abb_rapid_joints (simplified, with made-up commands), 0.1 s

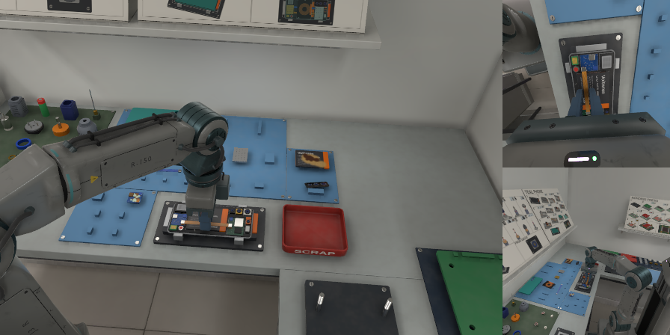R joints 78 -14 29 113 7 79 -131, 290 -206 31, 0 0 -100, 99 -17 0, 12. Torso joints 159. Base. Camera -253 -221 666, 73 -9 -67, -10 -99 3
MoveAbsJ [78.0,-14.0,29.1,113.0,6.9,79.5,-131.3], v10, fine, tool0;
g_MoveTo 12.2;
Set_torso [158.8];
Set_base [0.0,0.0,0.0];

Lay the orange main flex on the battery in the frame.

MoveAbsJ [77.9,-14.1,29.0,112.7,6.9,79.9,-131.3], v20, fine, tool0;
Set_base [0.1,0.0,0.0];
